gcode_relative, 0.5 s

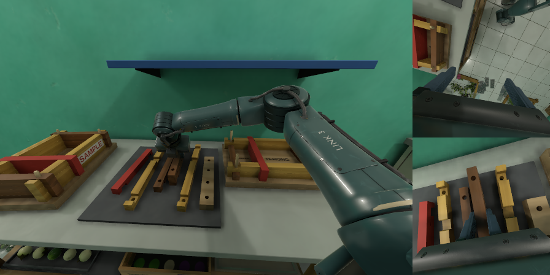R 604 -121 903, 48 -22 -85, -42 -91 0, 24. L 400 422 1156, 0 -1 -100, -94 34 0, 110. Base. Camera 113 -36 1240, 81 -34 -47, -39 -92 0

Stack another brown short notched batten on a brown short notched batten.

T1 G91 G1 X-0.1 Y0.2 Z32.6 A0.0 B0.0 C0.0 S0.4
